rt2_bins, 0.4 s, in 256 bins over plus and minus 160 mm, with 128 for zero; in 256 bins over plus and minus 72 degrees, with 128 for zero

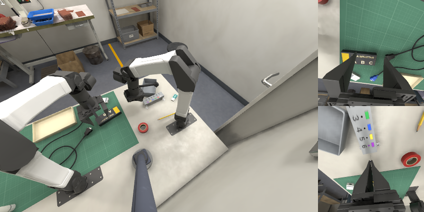R 301 -151 74, 0 13 -99, -100 0 0, 3. L 268 102 111, -5 3 -100, -7 100 3, 75. Camera -100 -36 632, 46 -28 -84, -52 -86 0

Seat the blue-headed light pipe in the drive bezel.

0 129 106 140 135 125 112 250 128 128 128 128 128 128 0
